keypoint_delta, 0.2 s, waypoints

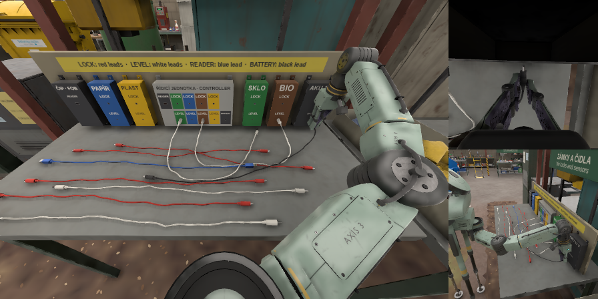R 382 341 543, 0 98 20, 100 0 2, 12. Base. Head 0 42. Camera 408, 0 67 74, 100 0 0

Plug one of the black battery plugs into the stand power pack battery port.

R499499502512501501489501501 B500500500
